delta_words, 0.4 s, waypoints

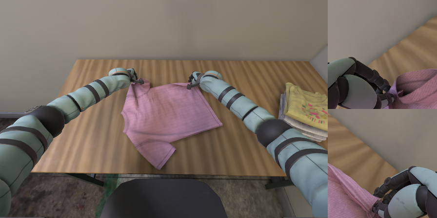R 147 583 554, -17 96 20, -1 -21 98, 0, tips 12 38 102, 22 44 104, 4 47 104. L -152 570 564, 14 96 23, 13 21 -97, 0, tips 15 -37 103, 19 -47 106, 4 -43 104. Base. Head 0 52. Camera 616, 0 83 56, 100 0 0

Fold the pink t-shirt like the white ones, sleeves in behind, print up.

R up 4 ccw 4 tipright 1t504520489i495487493m500494497 L right 4 up 23 near 16 tipnear 1 tipleft 1t501477488i496521490m500506497 E499500
